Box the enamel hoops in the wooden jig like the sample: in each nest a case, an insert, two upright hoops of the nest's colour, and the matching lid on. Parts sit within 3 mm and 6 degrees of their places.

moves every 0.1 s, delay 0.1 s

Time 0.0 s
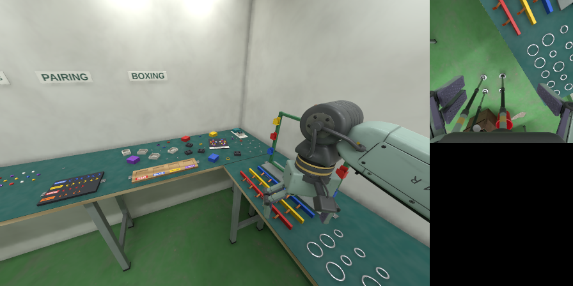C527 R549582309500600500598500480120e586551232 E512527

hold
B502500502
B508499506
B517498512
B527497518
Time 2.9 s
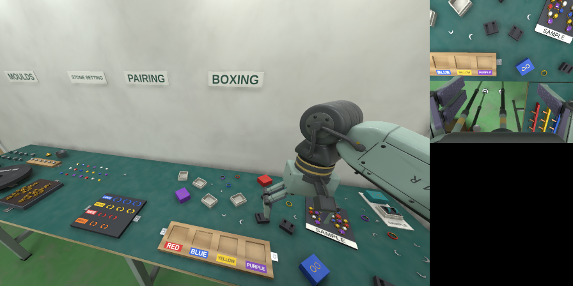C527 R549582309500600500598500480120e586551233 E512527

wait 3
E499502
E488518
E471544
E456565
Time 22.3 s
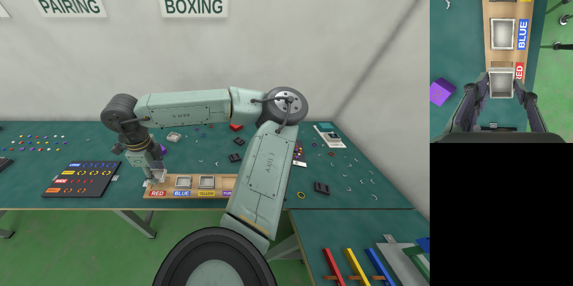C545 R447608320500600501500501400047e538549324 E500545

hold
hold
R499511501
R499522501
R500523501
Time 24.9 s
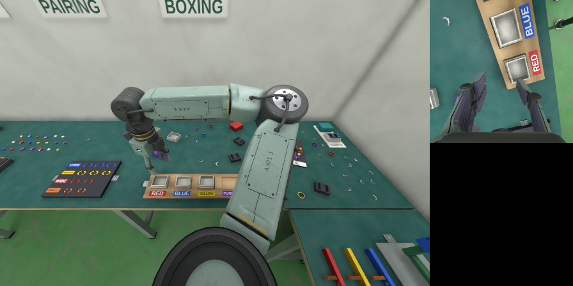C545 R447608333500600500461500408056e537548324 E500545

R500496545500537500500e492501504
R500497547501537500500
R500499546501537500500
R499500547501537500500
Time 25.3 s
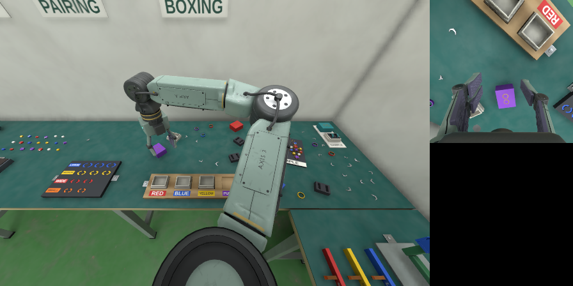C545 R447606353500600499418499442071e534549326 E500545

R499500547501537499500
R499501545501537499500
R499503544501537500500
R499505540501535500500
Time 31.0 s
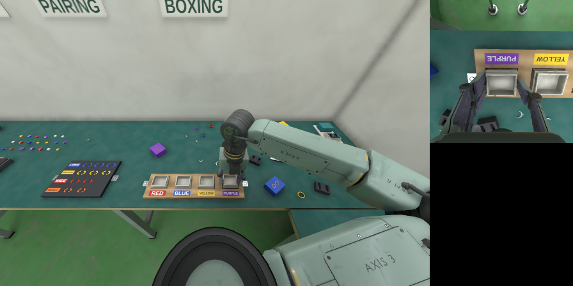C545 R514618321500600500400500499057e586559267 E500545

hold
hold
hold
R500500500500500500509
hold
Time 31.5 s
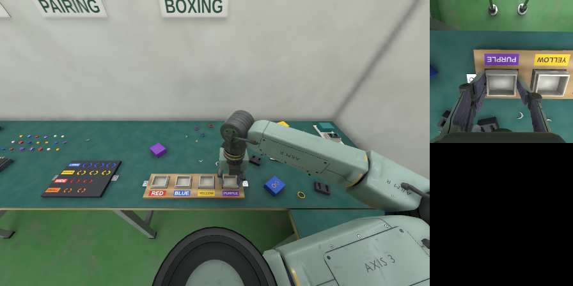C545 R514619321500600500400500499057e586560267 E500545

hold
hold
R500493501
R501481501
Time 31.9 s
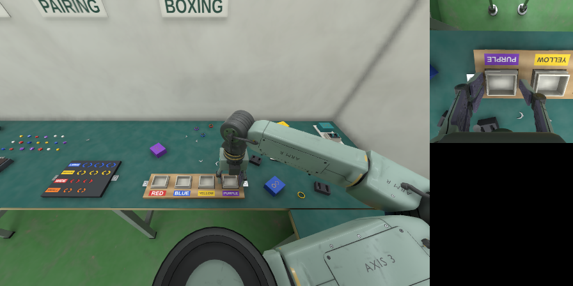C545 R514619321500600500400500499066e586560267 E500545

R509474508500505500500
R524475521500513500500
R537482533500519500500
R544489540500522500500
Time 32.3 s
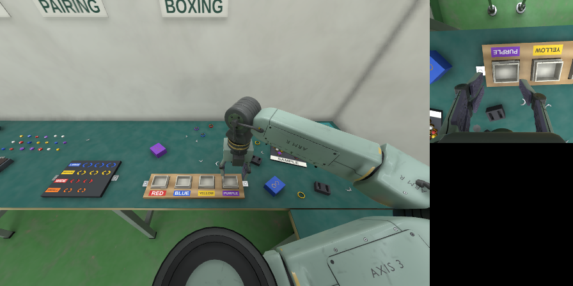C545 R518610325500600500400500508066e585556265 E500545

R545496541500522500493
R546501541500522499500
R538507534500519499500
R524512522501513499500
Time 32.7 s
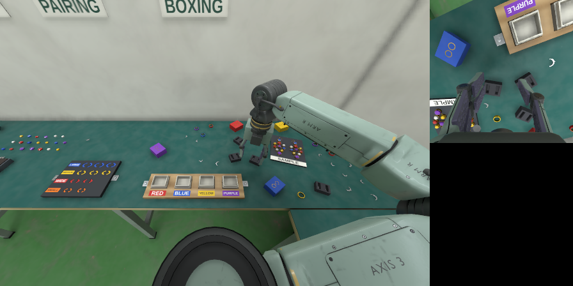C545 R537607342499600499408500539059e585554266 E500545

R512512512501507499500
R504507504501503499500
hold
hold
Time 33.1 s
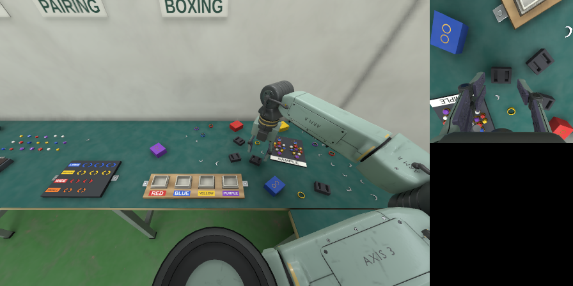C545 R544611348500600499414500550059e584555268 E500545

hold
R500508500
R500514499
R500515499e503511500
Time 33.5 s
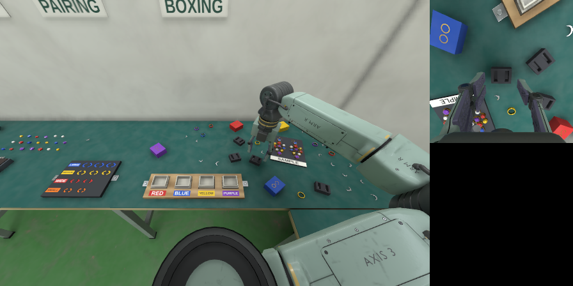C545 R544612348500600500414500551059e585556268 E500545

R500511500
R500509500
R500509500500500500485
R500506500
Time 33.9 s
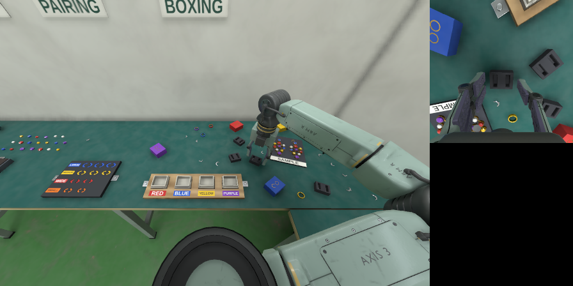C545 R544617348500600500414500550059e586559268 E500545

hold
hold
R500498500
R500488500
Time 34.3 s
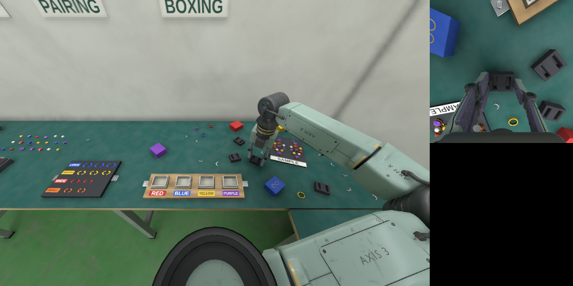C545 R544619348500600500414500551045e586560268 E500545

R499477499
R496471496500498500500
R490472491500494500500
R477477480500488500500
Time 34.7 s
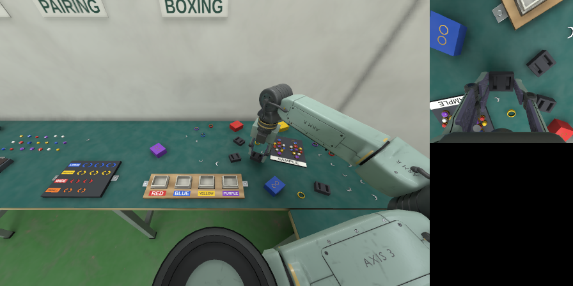C545 R543611347500600500413500550045e585556267 E500545

R465484468499482500500
R459491463499480500500
R458496462499480500500
R458500463499480501500
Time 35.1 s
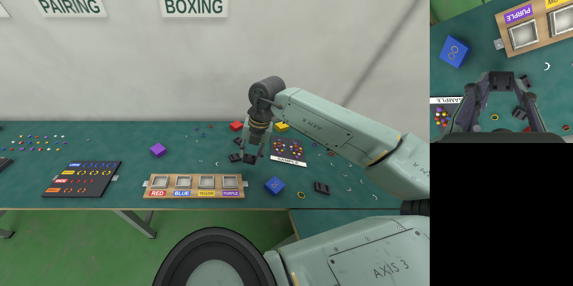C545 R530603336501600500404500529045e585552264 E500545

R463503466499481501500
R473507476499485501500
R484510486500491501500
R493508494500496501500
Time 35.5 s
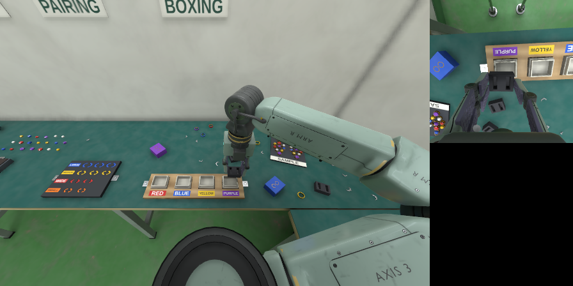C545 R516604322501600500400501503045e584552265 E500545

hold
R500500500
hold
R500502500
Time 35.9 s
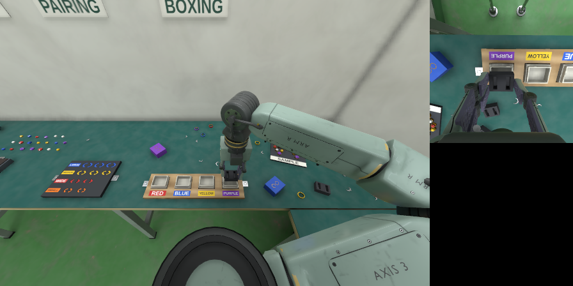C545 R514606321500600500400500499045e585554265 E500545

R500510500
R500519501
R500517501
R500510500
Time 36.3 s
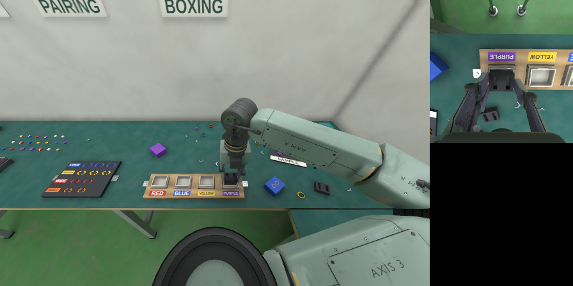C545 R514611321500600500400500499045e585555266 E500545

R500506500
R500506500
R500506500
R500506500e501507502
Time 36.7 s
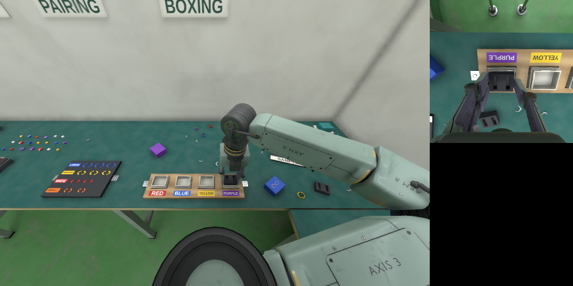C545 R514614321500600500400500499045e585557266 E500545

Re501506502
hold
R500500500
hold
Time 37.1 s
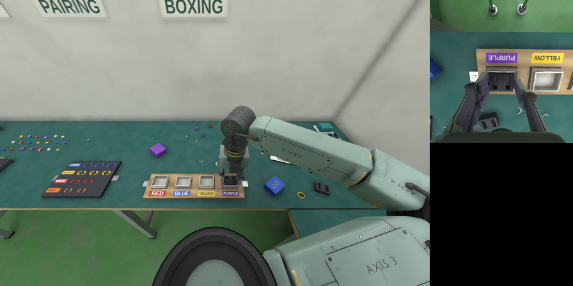C545 R514616321500600500400500500045e586559266 E500545

hold
R500500500500500500508
hold
hold
hold
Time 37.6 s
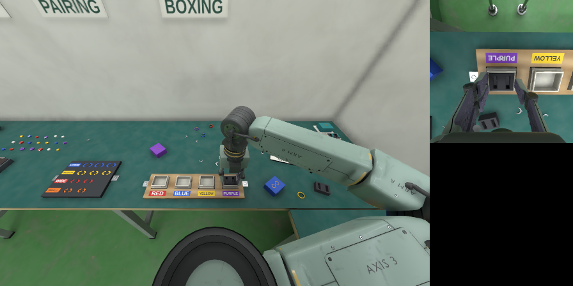C545 R514616321500600500400500500052e586559266 E500545

R500498501
R502489507500498500500
R504480516500496500505
R508480534499492500500
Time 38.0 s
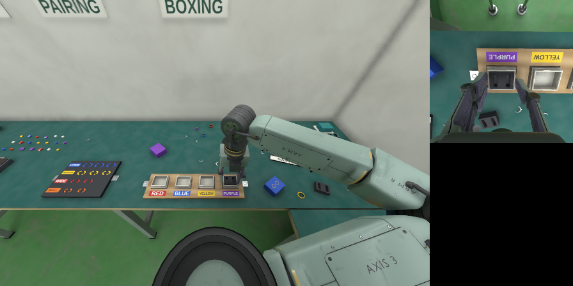C545 R514614322500600500400500498054e586558267 E500545

R512487550500488500500
R515495558500487500500
R514501554500488500500
R510507539500490499500
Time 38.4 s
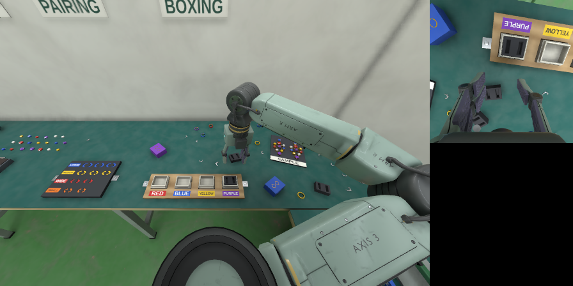C545 R518608340499600499401499484059e582557277 E500545

R506512523501494499500
R503509510502497500500
R501503503501499500500
R500500500
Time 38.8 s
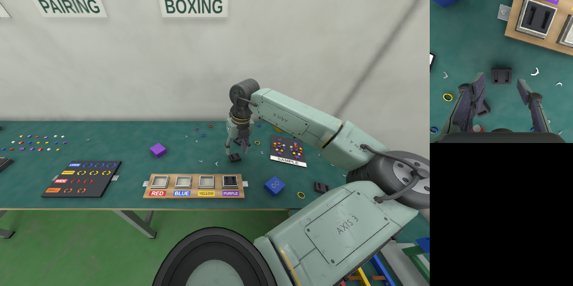C545 R521611352500600499403500474059e580560284 E500545

hold
hold
hold
R500507500
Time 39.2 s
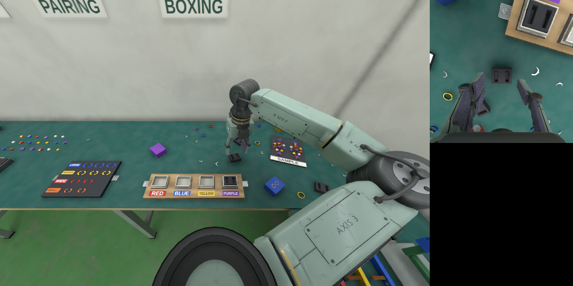C545 R521611352500600500404500474059e580560284 E500545

R500514500
R500515500
R500512500
R500509500
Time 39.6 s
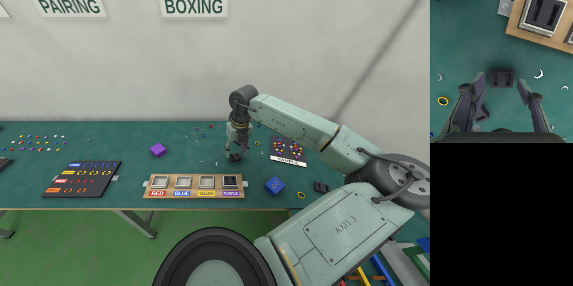C545 R521616352500600499404500474059e580562284 E500545

R500509500500499500485
hold
hold
hold
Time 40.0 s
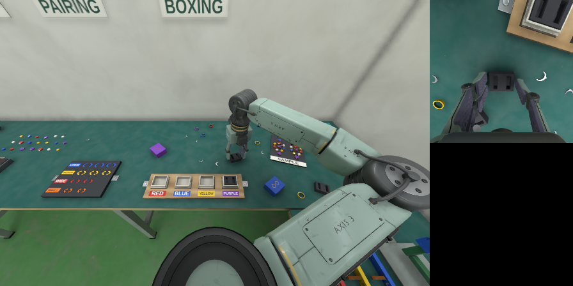C545 R521619352500600499404500473048e581564285 E500545

hold
hold
R500498500
R500488499
R499477499500501500500
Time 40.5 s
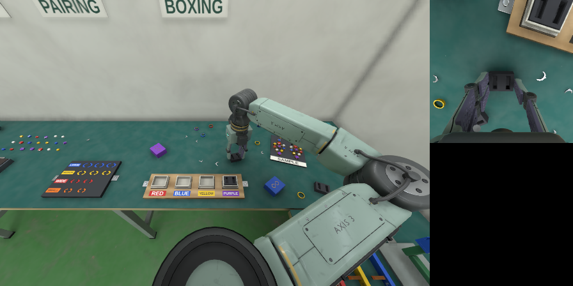C545 R521618352500600500404500473045e581564284 E500545

R495471495500502500500
R488472489500503500500
R477478476500506500500
R466485464500509500500
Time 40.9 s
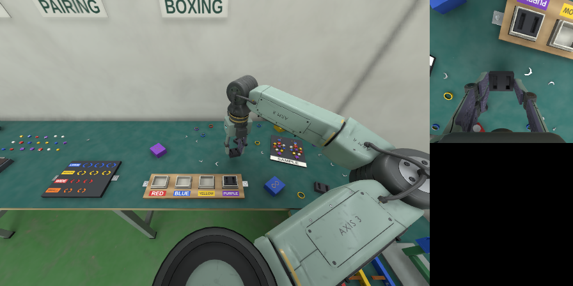C545 R518606348500600500403500477045e580558284 E500545

R460491458500510500500
R458495456500510500500
R460499458499509500500e494487505
R464503463499508501500
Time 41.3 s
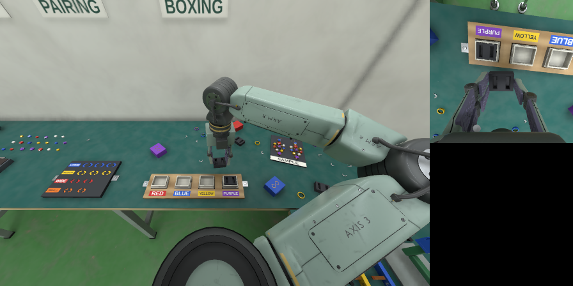C545 R501603331501600501400501491045e578550283 E500545

R474508474499507501500
R484510484499505501500
R493507493
hold
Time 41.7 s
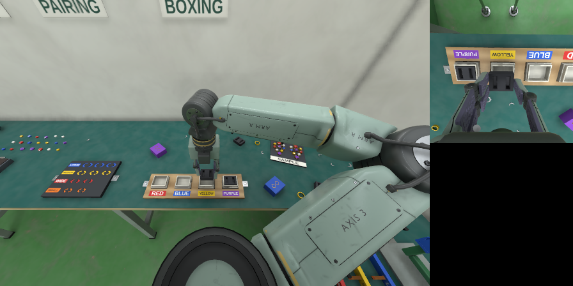C545 R492606321500600500400500499045e575546285 E500545

hold
hold
R500511501
R500520501
R499518501500499500500
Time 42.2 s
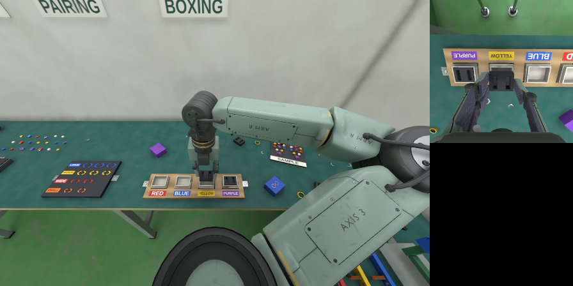C545 R492608321500600500400500499045e575547286 E500545

R499510500
R500506500
R501506500
R500506500
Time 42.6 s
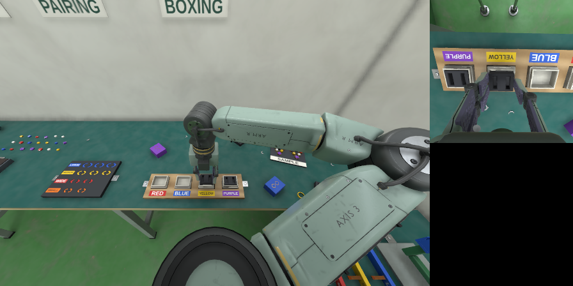C545 R491613321500600500400500498045e575549287 E500545

R500506500
hold
R500501500
hold
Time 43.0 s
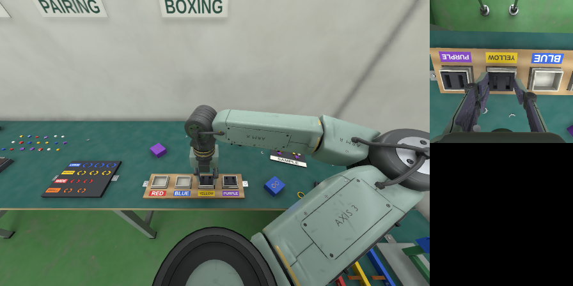C545 R491616321500600500400500498045e575550287 E500545

hold
R500500500500500500508
hold
hold
hold
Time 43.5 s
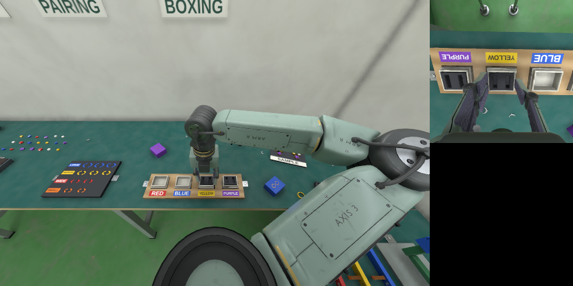C545 R491615321500600500400500498053e575550287 E500545

R502495503500502500500
R505485508500504500500
R513481520500509500505
R523483534500515500500
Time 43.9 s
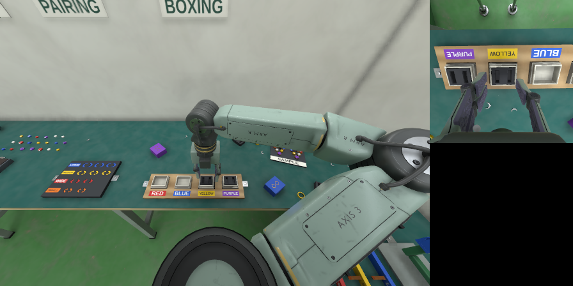C545 R493612323500600500400500503053e575549287 E500545

R531488546500518500500
R533492549500519499500
R533496550500519499500
R533497551501519499500e496503510
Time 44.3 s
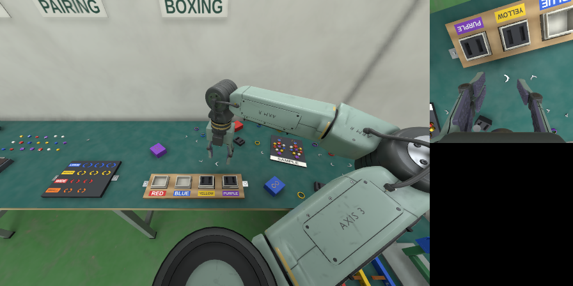C545 R506607342500600499404500529059e575547285 E500545

R533499551501519500500
R533501550501519500500
R533503550501519499500
R531505547501519499500
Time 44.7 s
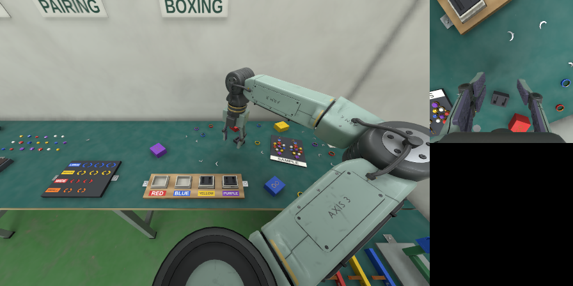C545 R520606364499600499416500554058e573548290 E500545

R525508538501516499500
R515512524501511499500
R507511513501506499500
R502506505
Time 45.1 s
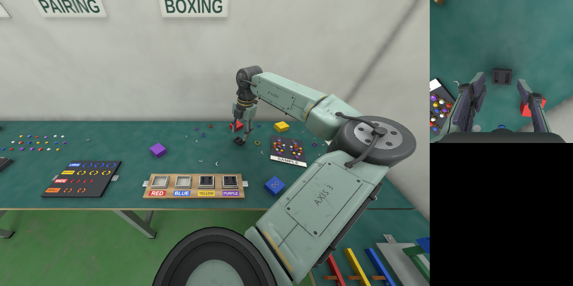C545 R529610378500600499429501570058e570550297 E500545

R500502501501501500500
hold
hold
R500507499500501500500
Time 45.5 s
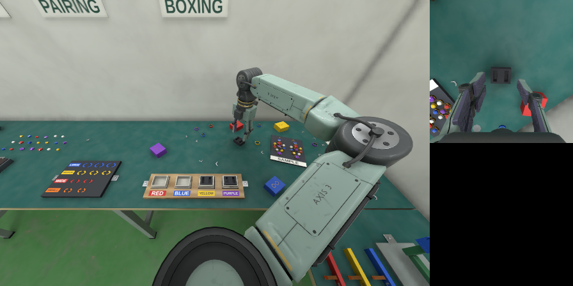C545 R529611378500600500430500571059e570551298 E500545

R500514499500502500500
R501515499500502500500
R501512500
R500509500
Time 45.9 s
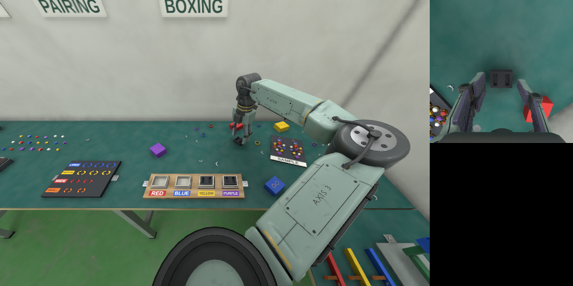C545 R529616378500600500431500573059e570553298 E500545

R499509500500500500485
hold
R500502500
hold
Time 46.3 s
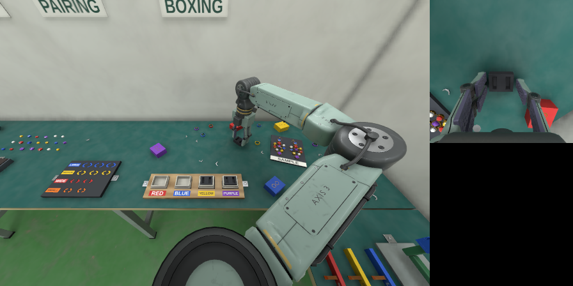C545 R529619378500600500431500573051e571555298 E500545

hold
hold
R500498500
R500488500
R499477499
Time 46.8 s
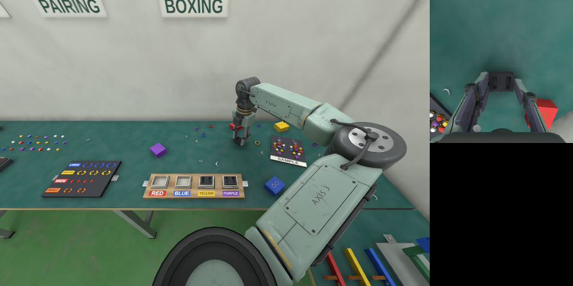C545 R529619378500600500431500573045e571554298 E500545

R494471494500497500500
R487472487500494500500
R474480476500489500500
R463486465500485500500
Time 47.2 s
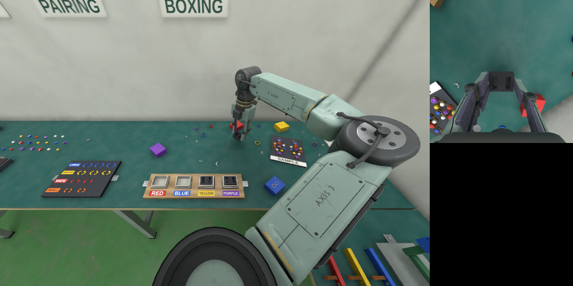C545 R527608375500600500428500570045e570549296 E500545

R458491459500483500500
R457494458499484500500e503505499
R456496458499484500500e503515506
R456498459499484500500
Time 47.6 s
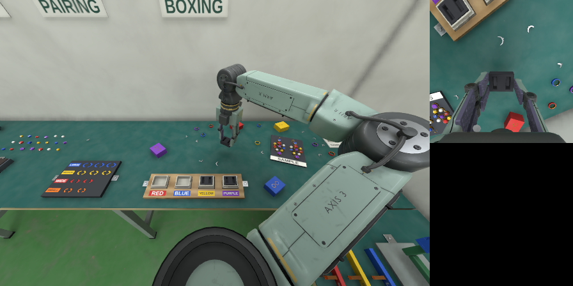C545 R510603359500600501414500552045e571547293 E500545

R455499458499484501500
R456499458499484501500
R456500458499484501500
R456501458499483500500
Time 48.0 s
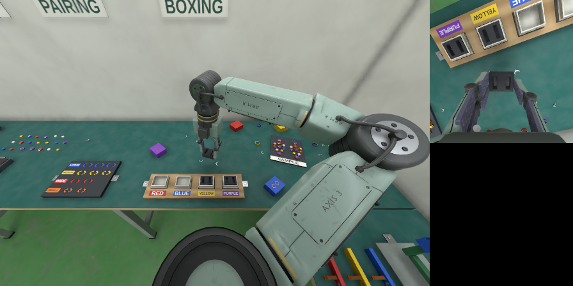C545 R492603342500600501405500531045e569547296 E500545

R457503460499483500500
R460504463499484501500
R471507473499487501500
R484509485500492501500
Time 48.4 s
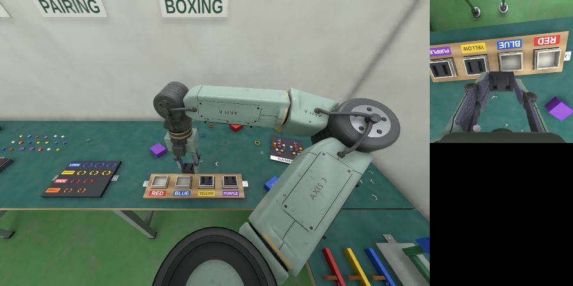C545 R474604324501600500400501507045e562544304 E500545

R493507494500496501500
hold
hold
hold
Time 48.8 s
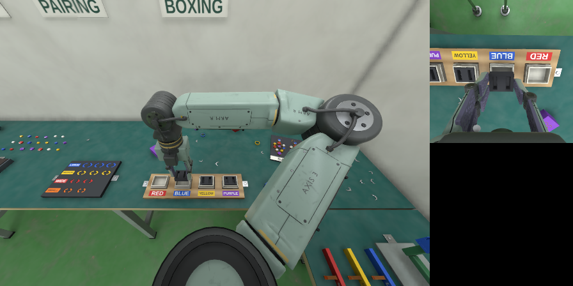C545 R470606320500600500400500499045e559545307 E500545

R499510500e500507504
R499519499
R499518500
R500510500
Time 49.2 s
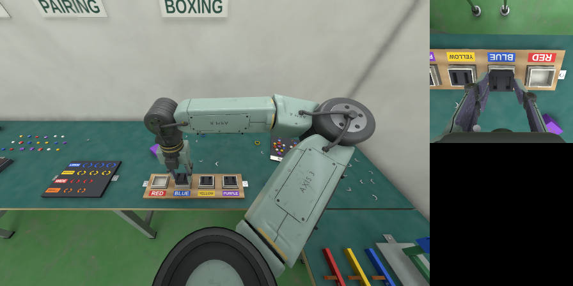C545 R469611320500600500400500499045e559547308 E500545

R500506500
R500506500
R500506500
R500505500
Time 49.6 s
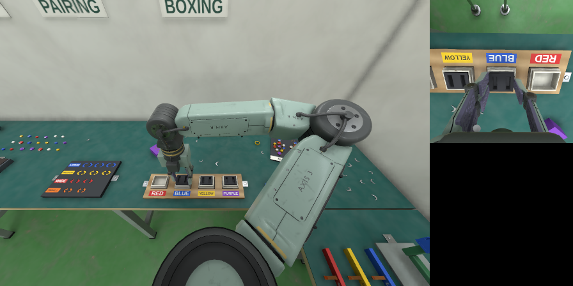C545 R469614320500600500400500499045e559548309 E500545

R500503500
hold
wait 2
R500500500500500500508
hold
